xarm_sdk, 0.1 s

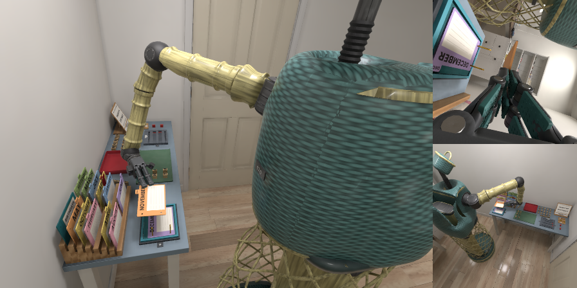R 521 -352 944, -38 92 -14, -6 13 99, 2. Base. Camera 441 429 1596, -23 -84 -50, -97 21 8
arm.set_servo_cartesian([521.1, -351.6, 944.0, 98.2, 0.3, -157.5])
arm.set_gripper_position(19)
base.move(0.0, 0.0, 0.0)

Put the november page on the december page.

arm.set_servo_cartesian([500.1, -338.8, 921.6, 97.5, -2.1, -157.5])
arm.set_gripper_position(0)
